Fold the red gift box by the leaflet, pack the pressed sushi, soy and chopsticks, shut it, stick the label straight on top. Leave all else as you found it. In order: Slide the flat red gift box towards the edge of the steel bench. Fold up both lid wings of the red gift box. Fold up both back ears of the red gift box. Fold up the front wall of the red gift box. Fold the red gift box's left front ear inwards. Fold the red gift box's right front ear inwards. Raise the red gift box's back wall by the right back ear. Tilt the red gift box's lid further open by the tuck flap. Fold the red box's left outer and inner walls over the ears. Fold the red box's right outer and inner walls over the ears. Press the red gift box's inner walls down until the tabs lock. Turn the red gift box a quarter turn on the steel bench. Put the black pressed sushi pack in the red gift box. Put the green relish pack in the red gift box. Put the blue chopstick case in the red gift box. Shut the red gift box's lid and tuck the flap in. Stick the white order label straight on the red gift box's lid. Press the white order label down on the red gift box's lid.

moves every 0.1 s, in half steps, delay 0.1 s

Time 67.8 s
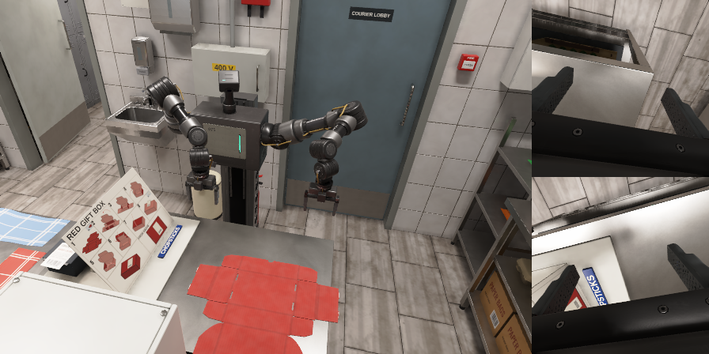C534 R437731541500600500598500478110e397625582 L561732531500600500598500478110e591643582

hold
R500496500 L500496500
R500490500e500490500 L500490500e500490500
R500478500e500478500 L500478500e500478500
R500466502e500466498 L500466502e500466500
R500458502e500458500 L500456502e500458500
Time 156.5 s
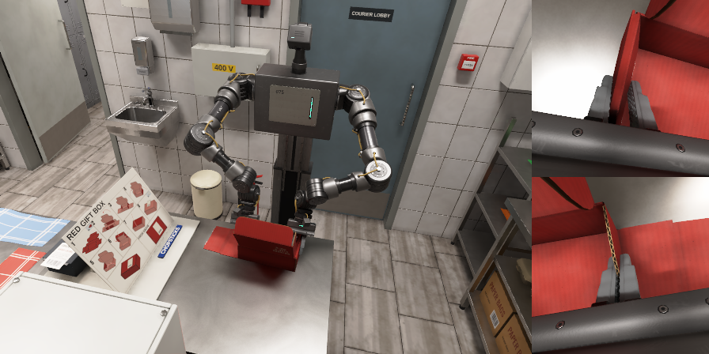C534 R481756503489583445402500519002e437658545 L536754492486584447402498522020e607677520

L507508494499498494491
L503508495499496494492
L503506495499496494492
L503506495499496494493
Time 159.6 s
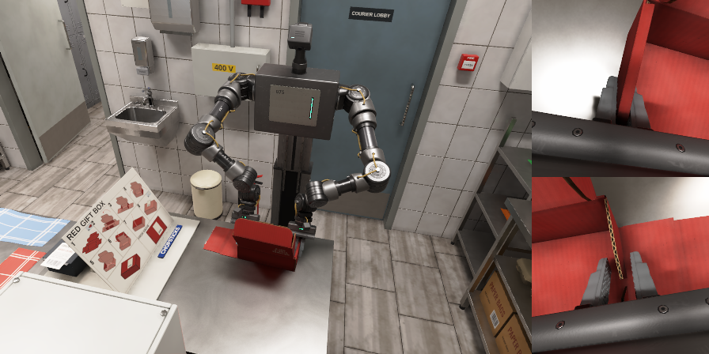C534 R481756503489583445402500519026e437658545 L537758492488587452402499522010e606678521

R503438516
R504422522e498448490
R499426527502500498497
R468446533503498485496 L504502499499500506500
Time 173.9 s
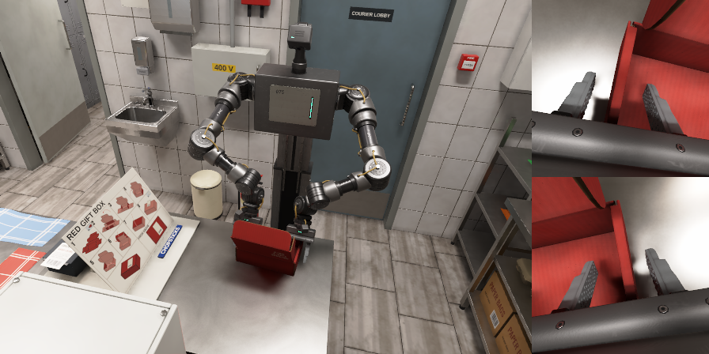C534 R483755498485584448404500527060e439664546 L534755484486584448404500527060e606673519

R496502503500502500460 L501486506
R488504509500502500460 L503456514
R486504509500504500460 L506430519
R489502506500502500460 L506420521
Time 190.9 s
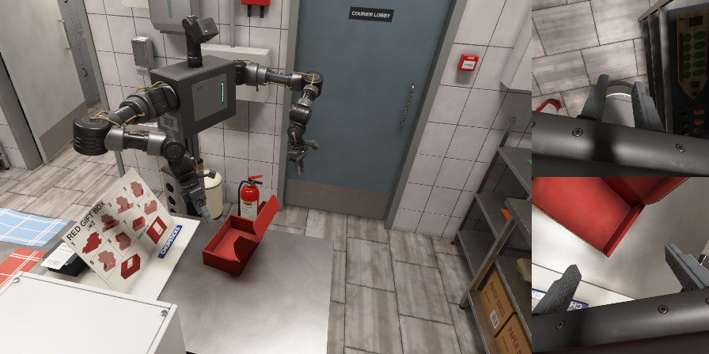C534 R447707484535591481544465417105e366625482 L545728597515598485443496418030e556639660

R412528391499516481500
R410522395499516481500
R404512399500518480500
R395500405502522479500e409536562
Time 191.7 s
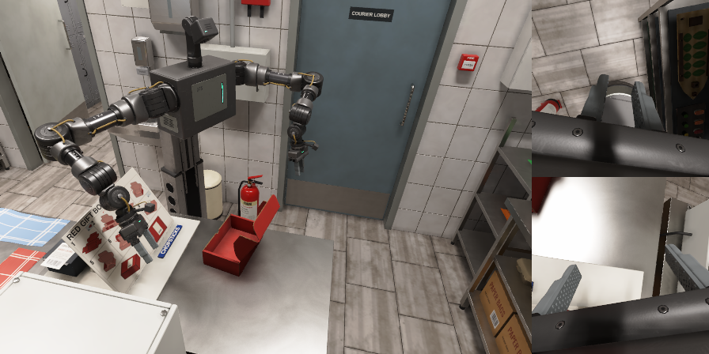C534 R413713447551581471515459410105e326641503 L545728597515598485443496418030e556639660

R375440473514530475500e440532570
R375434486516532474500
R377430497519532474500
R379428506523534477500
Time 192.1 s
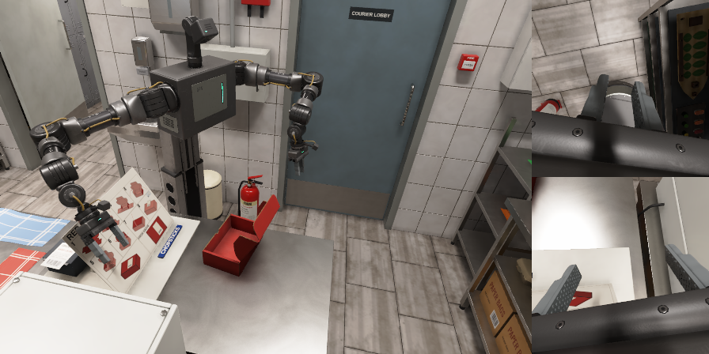C534 R386702439559573466486468406105e313647516 L545728597515598485443496418030e556639660

R381428519528536477500e466494552
R380432532532538480500e469492549
R378444546538544480500e464472553
R376460554544550483500e463444561
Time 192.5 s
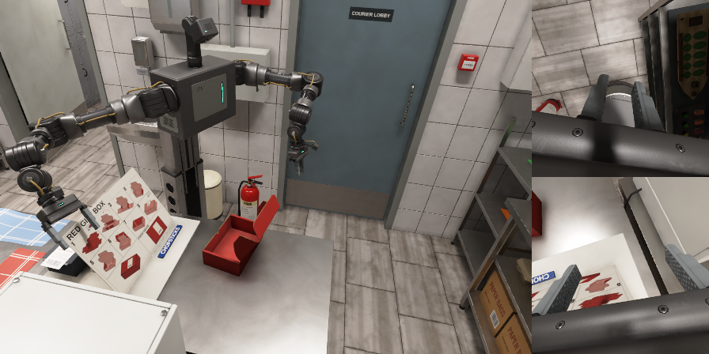C534 R362688442562570464461488409105e306646527 L545728597515598485443496418030e556639660

R382484565551556486500e463432566
R393508574555558490500e471440563
R410540584558560498500e476452559
R426564592558562505500e479470557
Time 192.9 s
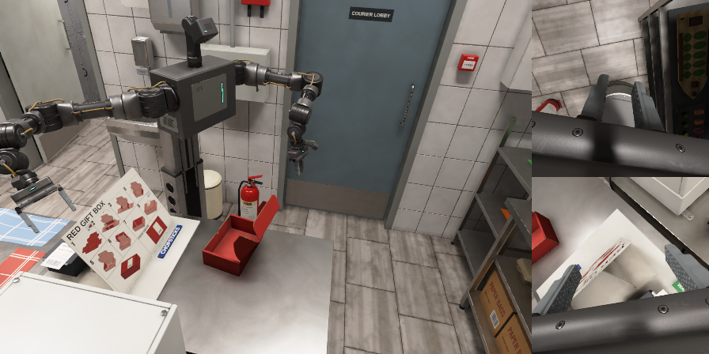C534 R341684452558574465435516426105e299636540 L544728597515598485443496418030e556639660

R449586600553560512500e480496558
R467598605547556518500e484494553
R486604608541550520500e489502547
R499602609538546522500
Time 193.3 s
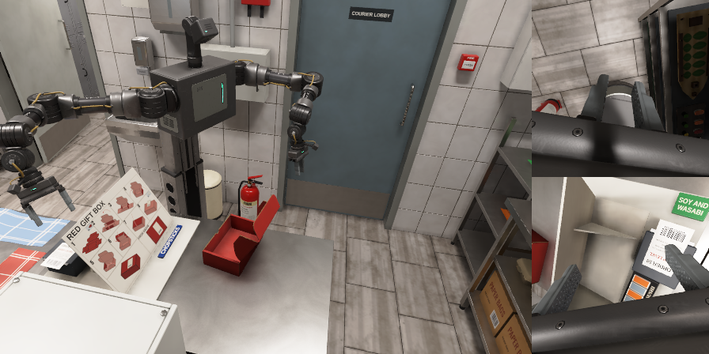C534 R328697470542587474412533467105e296633551 L545728597515598485443496418030e556639660

R510604611532542524500
R517602606529538526500e499504508
R520602604525534529500e502502489
R522598597524530527500
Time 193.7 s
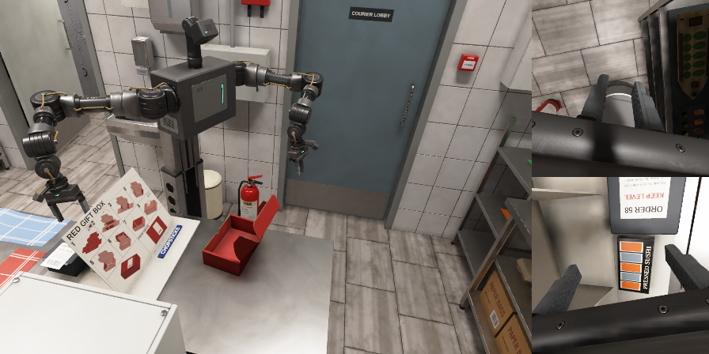C534 R328717491522597486403523502105e294635557 L545728597515598485443496418030e556639660

R520586579519524523500
R515566556514516520500
R508538529
R504514509503502505500
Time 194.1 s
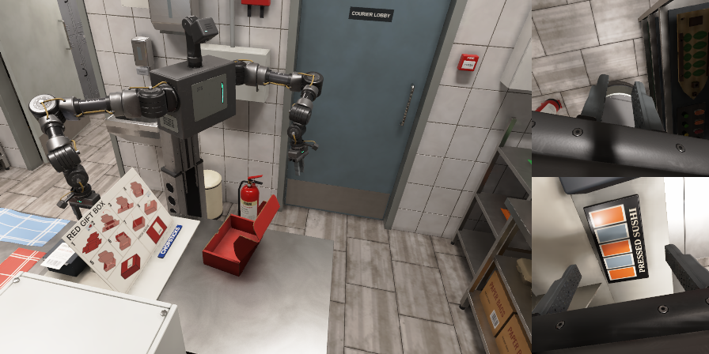C534 R332736509502600498403502524105e296638551 L545728597515598485443496418030e556639660

hold
R500498500
hold
R500516500500500500497
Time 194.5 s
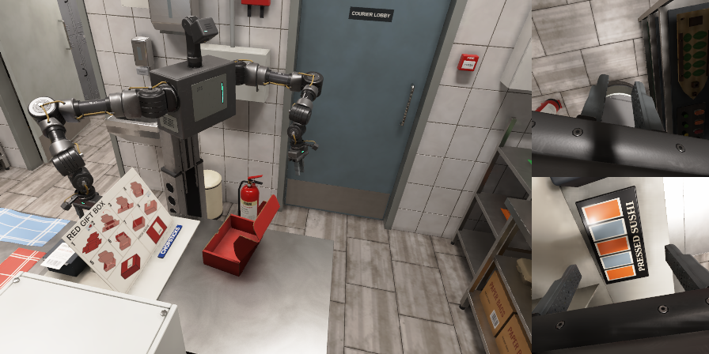C534 R332738510500600500403500525105e296638548 L545728597515598485443496418030e556639660

R504546499500500500496e504536495
R507570500e507552490
R504578499500502500497e511556487
R500572500e509546491
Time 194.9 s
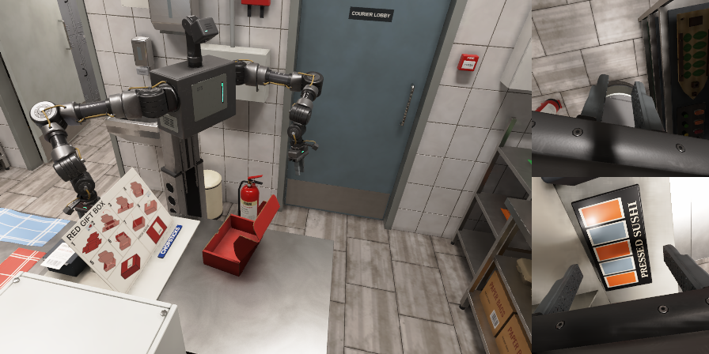C534 R333743510500600500403500525101e297644547 L545728597515598485443496418030e556639660

R500560500500500500500e508544497
R500542500e506530498
R501520502
hold
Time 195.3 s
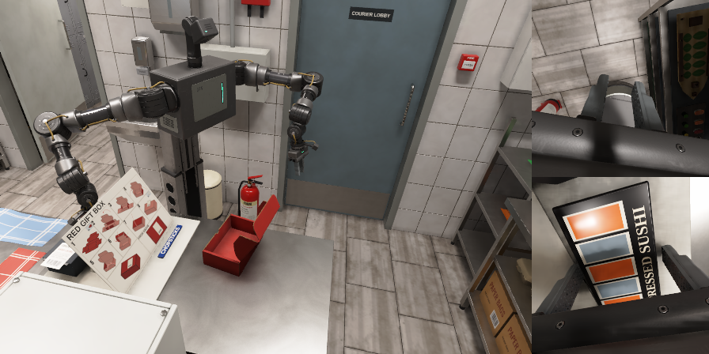C534 R333758510500600500403500525098e299652546 L545728597515598485443496418030e556639660

hold
R498500501500500500497
R498500501500500500496
R500500500500500500497
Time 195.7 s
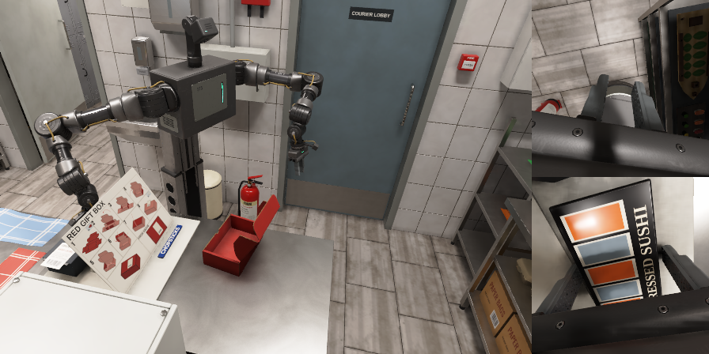C534 R333758510500600500403500525094e299653546 L545728597515598485443496418030e556639660

hold
R500498500500500500497
hold
R500500500500500500497
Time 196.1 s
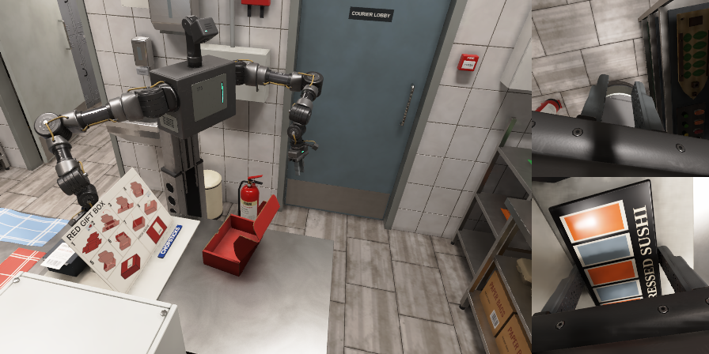C534 R333758510500600500403500525088e299653546 L545728597515598485443496418030e556639660

hold
R500500500500500500497
hold
hold
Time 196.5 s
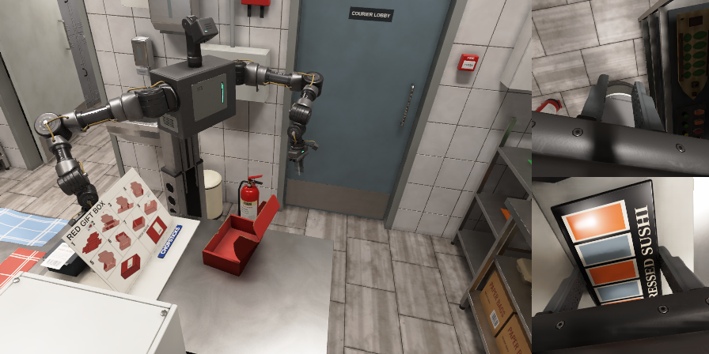C534 R333758510500600500403500525084e299653546 L545728597515598485443496418030e556639660

R500500500500500500497
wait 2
R500496500
R500488500
R500470500
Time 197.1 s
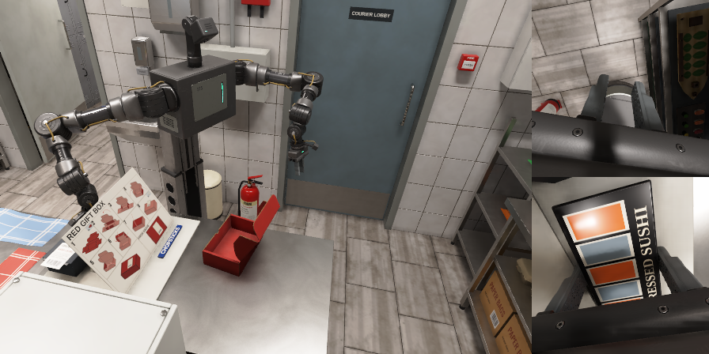C534 R333758510500600500403500525082e299653546 L545728597515598485443496418030e556639660

R500448500
R501446502
R500466503
hold
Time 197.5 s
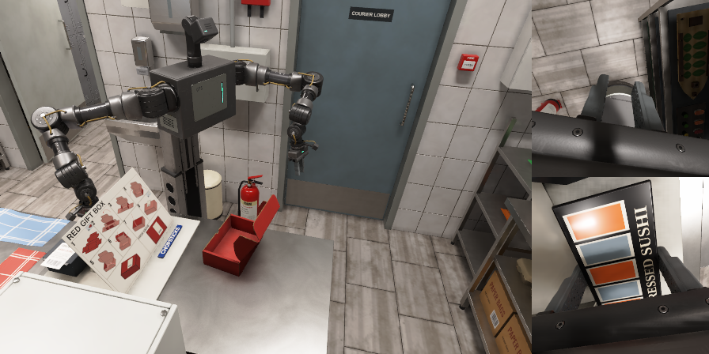C534 R333750510500600500403500525082e298647546 L545728597515598485443496418030e556639660

hold
hold
hold
R502470499499500498500e497490510
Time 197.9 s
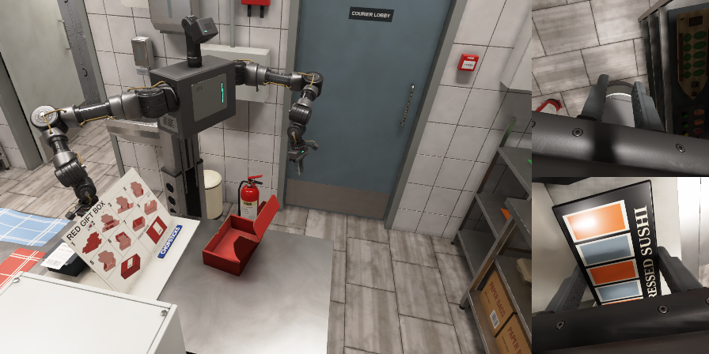C534 R333750510500600500403500525082e298646546 L544728597515598485443496418030e556639660

R503440498499500496500
R505406497500498493500
R507388495501496492500e491434521 Le501500502
R510378493500494490500e494416519 Le501500502
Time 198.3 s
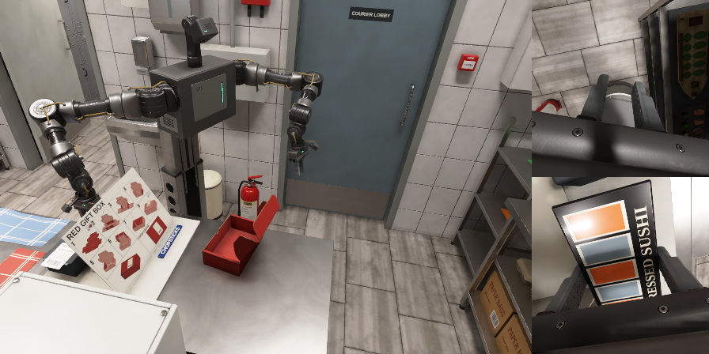C534 R334740509503600500403502525082e296640549 L544728597515598485443496418030e556639660

R513378491499492488500e500406517
R519378489499488488500
R526378484498486487500
R532380482497484485500e512426513
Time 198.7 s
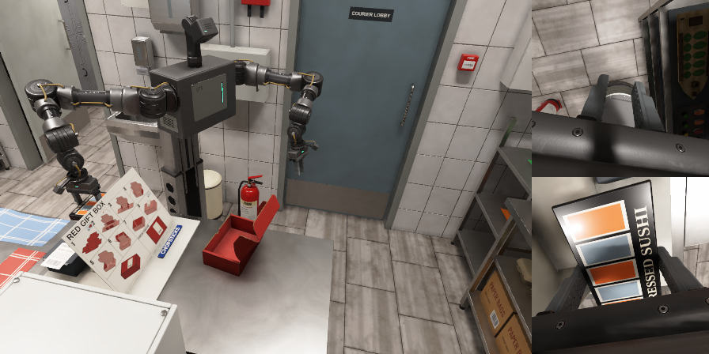C534 R337714507511599500402510518082e296623552 L544728597515598485443496418030e556639660

R539386479497482485500e516420508
R554392476496476483500e519430496
R568402471494472482500
R586422468492464481500
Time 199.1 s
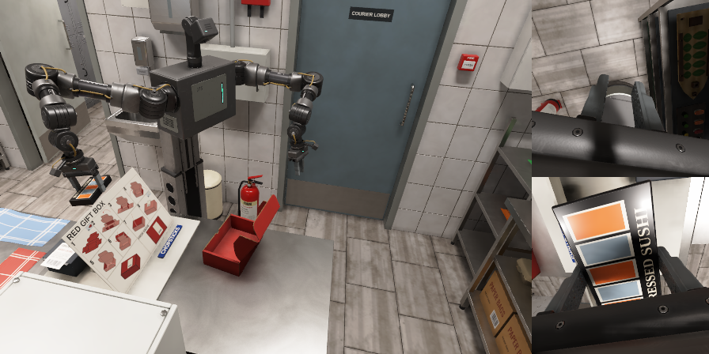C534 R343694504519598500402519507082e299609554 L544728597515598485443496418030e556639660

R597444468490460483500
R610472468488454484500
R616494469488454487500
R621514473485452489500e527540404
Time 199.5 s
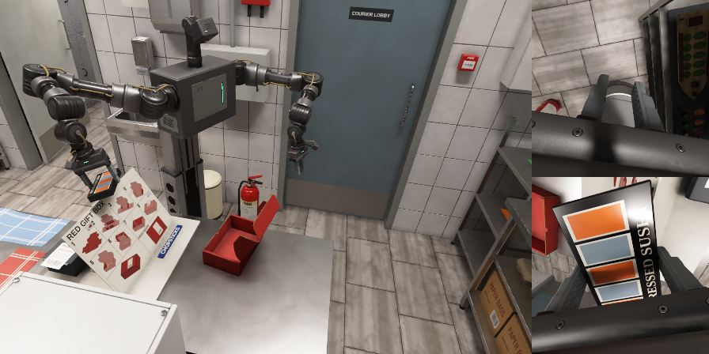C534 R361683498530595500406529481082e302606546 L545728597515598485443496418030e556639660

R619526477483452490500e534544402
R618536482483452493500
R614542488482454496500
R611546490482454496500
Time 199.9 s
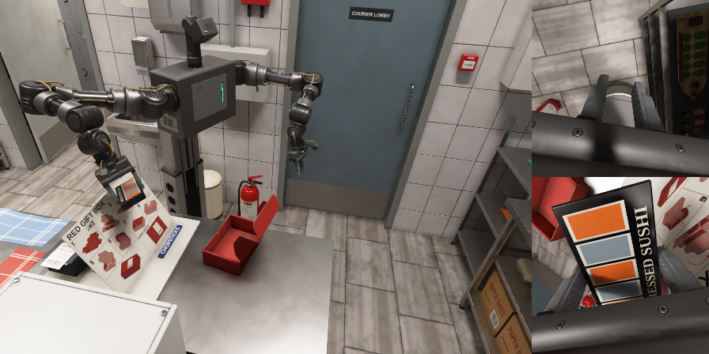C534 R387688493536593502422531446082e308613527 L544728597515598485443496418030e556639660

R612548491482454496500
R611552497482452498500
R610554500481454501500
R607554502481454501500
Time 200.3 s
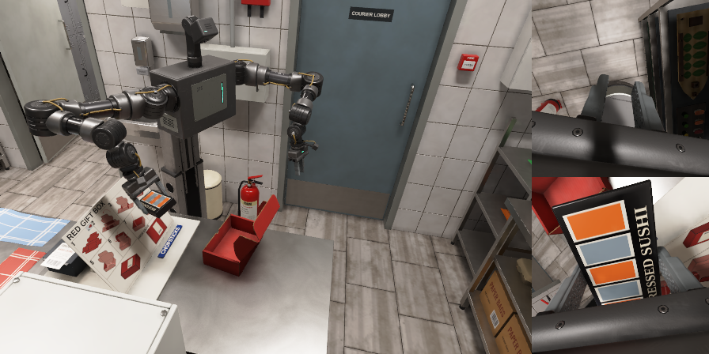C534 R408698492537593502444524421082e322622507 L544728597515598485443496418030e556639660

R607554505481452501500
R603552507480452502500
R599552511481452504500
R596550510482452506500e616562452
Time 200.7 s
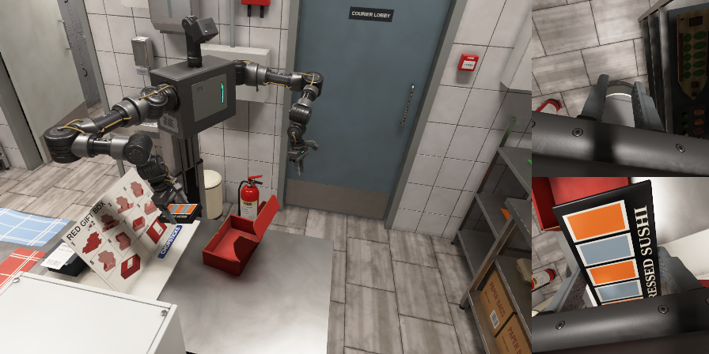C534 R429709492535594501471512405082e342636491 L545728597515598485443496418030e556639660

R593548513483452507500e617552461
R590544512483452507500e611544470
R585544516483452507500e611530477
R578540513485452506500e604516484
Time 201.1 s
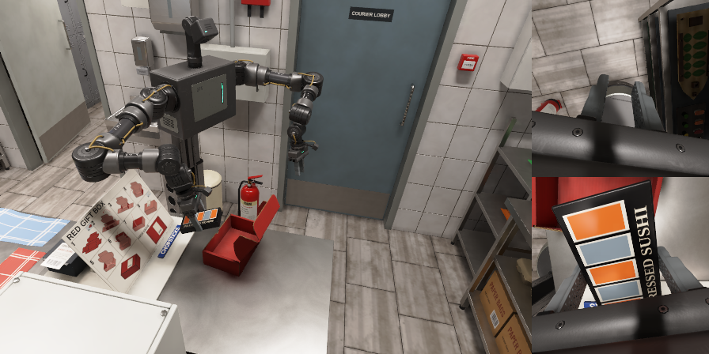C534 R447719495530595501504500400082e364648483 L545728597515598485443496418030e556639660

R571536513486452508500e600502488
R566532514487452509500e599502494
R564528514487452509500e595490496
R556524514487452509500e589490501
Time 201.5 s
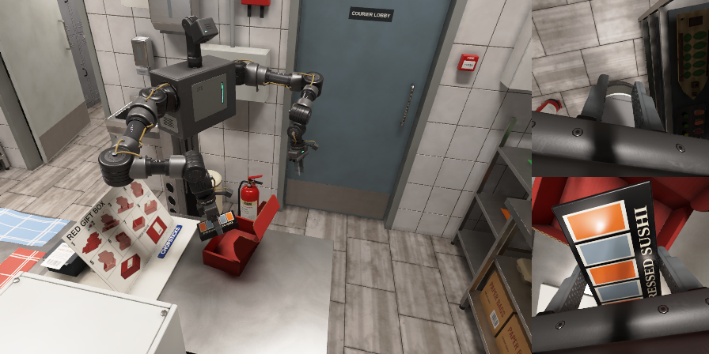C534 R459726497525597501532493406082e384650481 L545728597515598485443496418030e556639660

R548518512488450511500e583480502
R539514514489450513500e578482506
R534510513491452511500e572476508
R526508513492452513500e566476510
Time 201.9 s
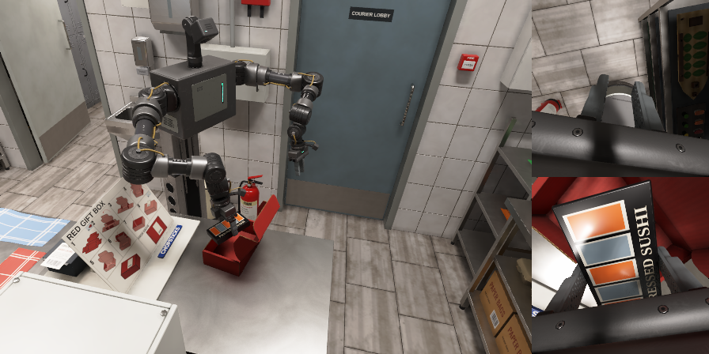C534 R470730499516599500565489425082e401647481 L545728597515598485443496418030e556639660

R523506511493452515500e563480512
R513508511494452516500e562484515
R505514511497454517500e558480515
R501522509498462514500e544486513
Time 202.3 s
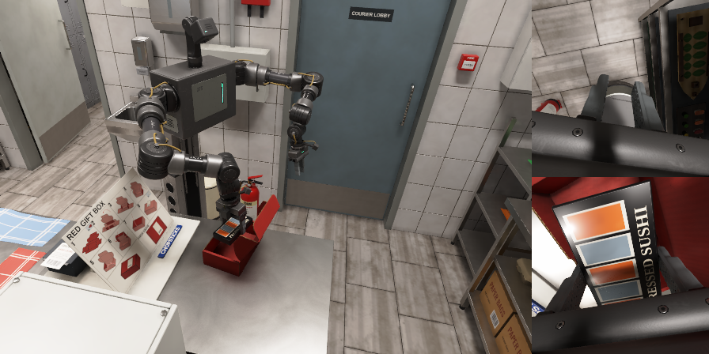C534 R473732502506600500586494450082e414644483 L545728597515598485443496418030e556639660

R498530504500474510500e533502511
R497522502499488506500
hold
R498500501500500500500
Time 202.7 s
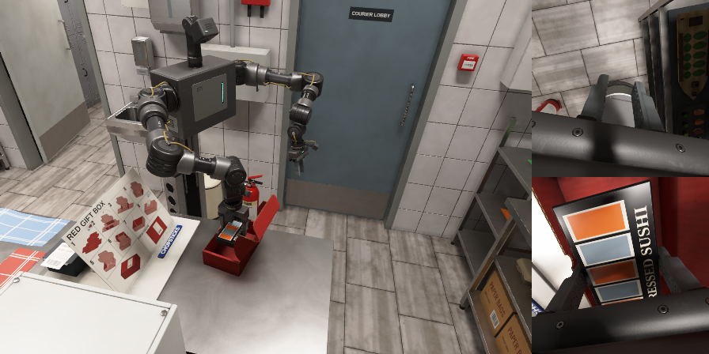C534 R473737502500600500593500464082e421643486 L545728597515598485443496418030e556639660

hold
hold
R500536500
R500574497
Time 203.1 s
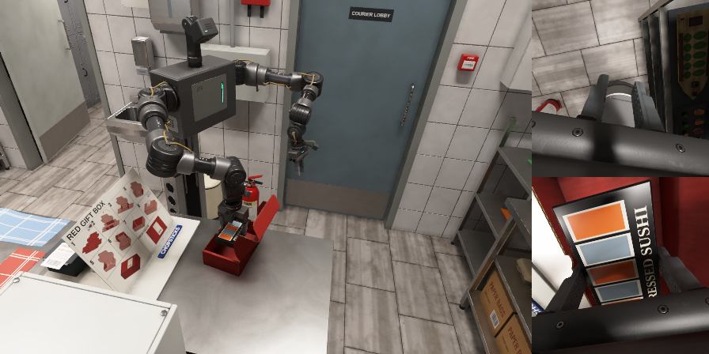C534 R473737502500600500593500464082e421643486 L545728597515598485443496418030e556639660

R498598497
R500592497
R498574501
R500554503
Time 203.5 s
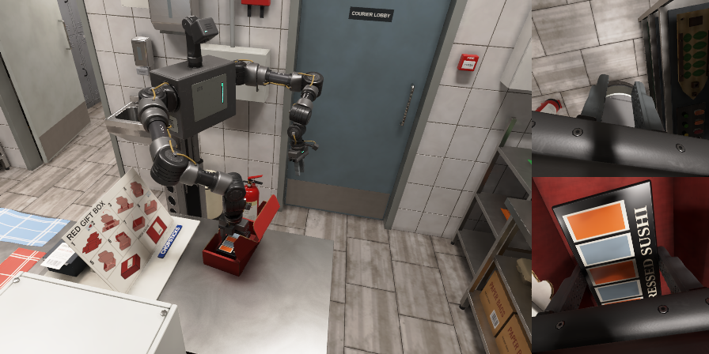C534 R473755502500600500593500464082e423653488 L545728597515598485443496418030e556639660

R500526503
R498512501500500500510
hold
hold
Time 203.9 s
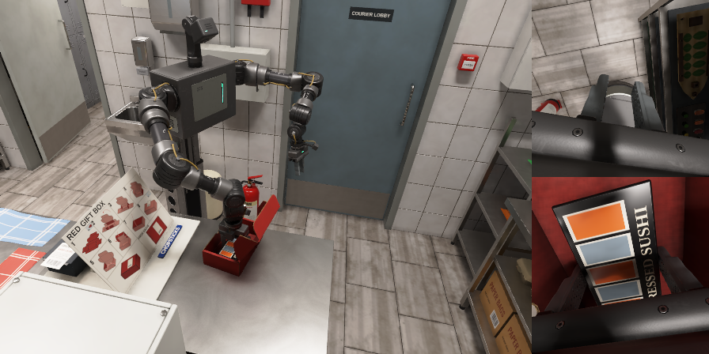C534 R473760502500600500593500464083e424657490 L545728597515598485443496418030e556639660

hold
hold
hold
R500482500
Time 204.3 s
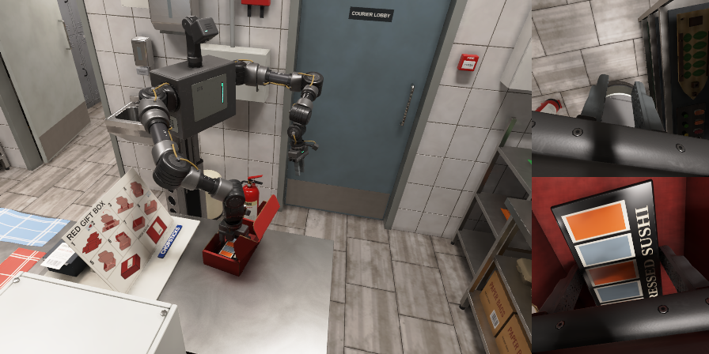C534 R473761502500600500593500464092e424657490 L545728597515598485443496418030e556639660

R500460500
R500434500
R499418498
R500406500
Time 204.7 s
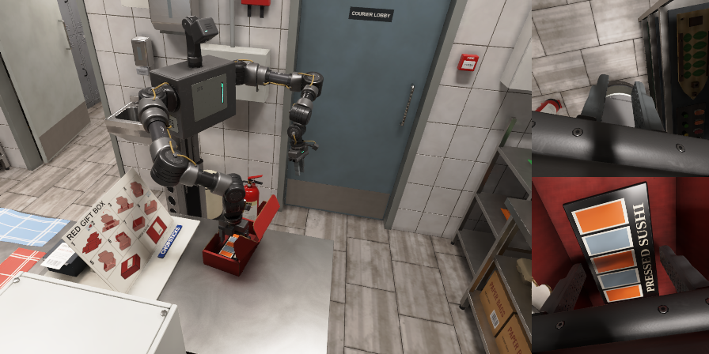C534 R473752502500600500593500464092e423654488 L545728597515598485443496418030e556639660

R494406495498504501508
R468412469493522497500
R437420436488542494500e425434470
R410434412485552493500e394436468 Le499500498
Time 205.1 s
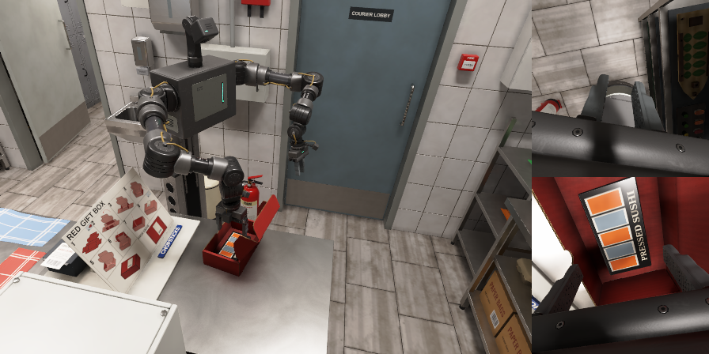C534 R470735499501600497590498456100e418643485 L545728597514598485443496418030e556639660

R399448407487550492500e383454473
R394458406489548491500e370474482
R395464405487546489500e371482491
R394464403487544489500
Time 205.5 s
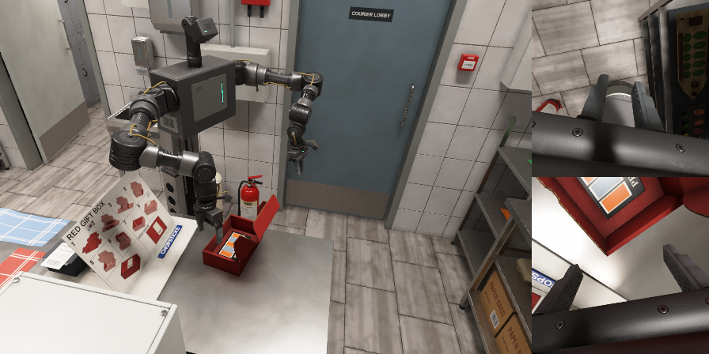C534 R451725481505599488570488429100e396634480 L544728597515598485443496418030e556639660

R394466406487544489500
R391464406487544489500
R389464410488544487500
R387464411488546487500
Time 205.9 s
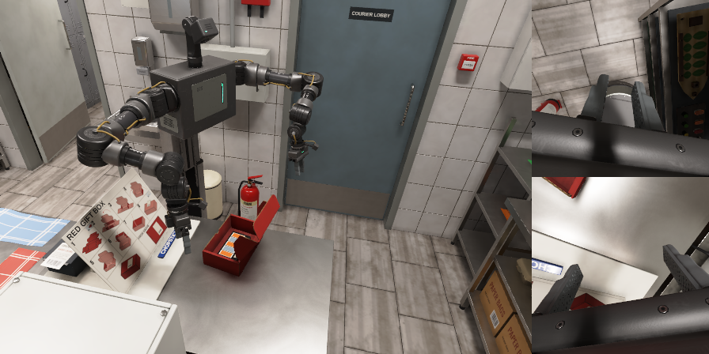C534 R433719465507598479548478415100e371632481 L545728597515598485443496418030e556639660

R388464412488546484500
R388462415487548482500
R386458419488550479500
R381456426488554479500
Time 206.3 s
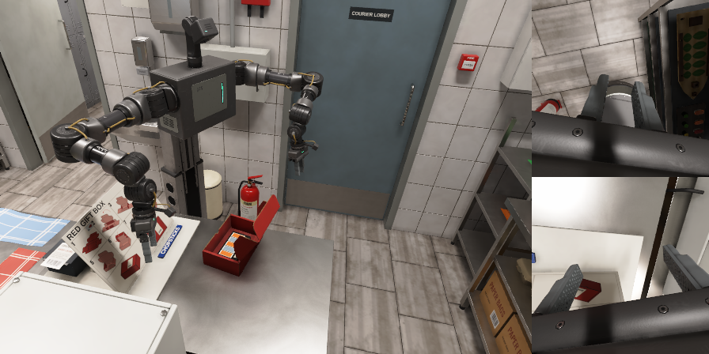C534 R409711446510594468513467407100e349634488 L545728597515598485443496418030e556639660

R380454428488556477500
R378454432489558474500
R376450436489560471500
R374450445491560470500e435522554
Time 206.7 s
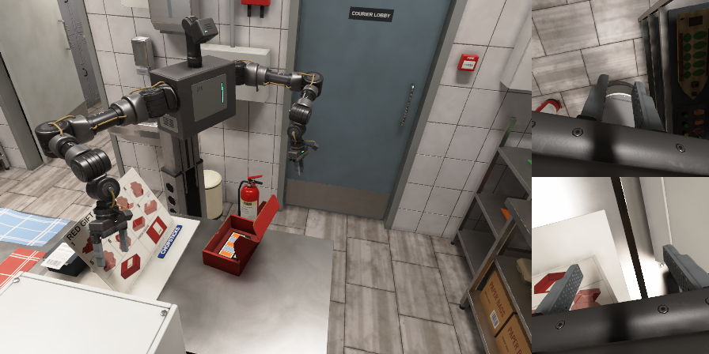C534 R388703433511590459477462410100e332636497 L545728597515598485443496418030e556639660

R370450453491564467500e446526548
R368454459493566466500e450528550
R365458466494566465500e456518546
R363466470497564465500e461500542
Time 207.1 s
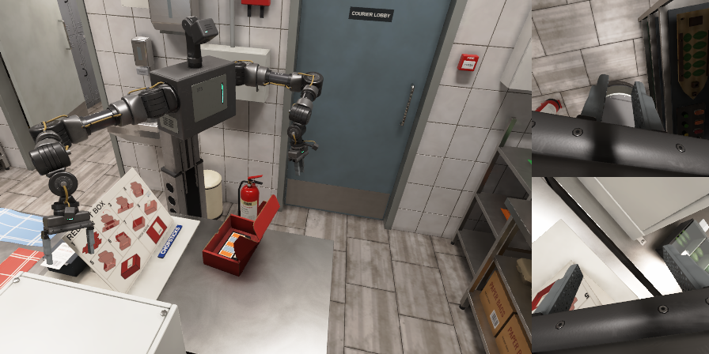C534 R360692422511585448431469435100e321641507 L545727597515598485443496418030e556639660

R358478476500564466500e468496535
R357486482503564466500
R358506493507564468500
R367536509512562472500
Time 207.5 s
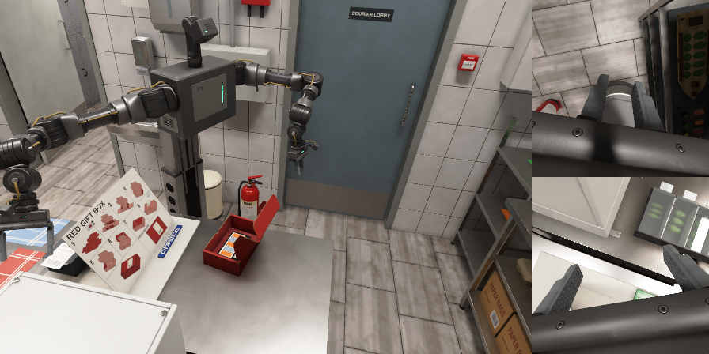C534 R336689418508583445407487466100e315640514 L545728597515598485443496418030e556639660

R383566529517560478500e492518513
R418594551520550486500
R456614569521540492500
R487624578522528499500
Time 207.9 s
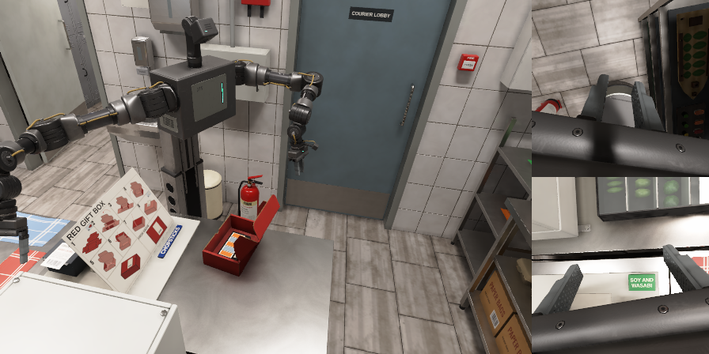C534 R313702425501588453400504507100e313643517 L544728597515598485443496418030e556639660

R505622575520518503500e488544528
R513602560516510506500e497542517
R512580538512504503500
R508544519
